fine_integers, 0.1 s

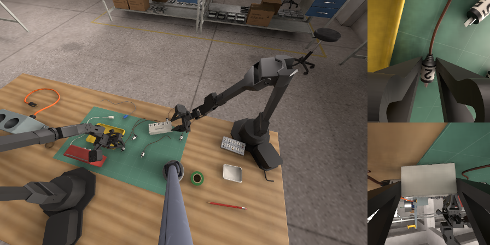R 243 -58 29, 14 82 -55, -99 17 0, 55. L 204 228 16, -17 -30 -94, -25 -91 34, 14. Camera -97 -20 649, 47 -15 -87, -31 -95 0
24272,-5831,2896,-14621,17349,7899,5550,20438,22818,1571,27751,-3913,-1861,1396

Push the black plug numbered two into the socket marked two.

24261,-5829,2891,-14636,17341,7890,4549,20304,22853,1637,27842,-3925,-1972,396
